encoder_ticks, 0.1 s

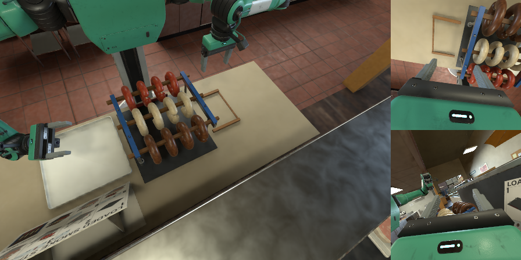R joints 65 84 -99 110 39 61 49, 495 -324 312, 41 83 37, 90 -33 -28, 80. L joints 95 56 -78 127 103 -102 75, 436 232 357, 0 0 -100, 3 -100 0, 90. Torso joints 681. Base. Camera 885 -121 864, -39 27 -88, 45 89 7
2788,3000,918,3304,2492,2737,2605,80,3134,2688,1165,3496,3219,891,2897,90,681,0,0,2048

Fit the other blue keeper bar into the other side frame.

done
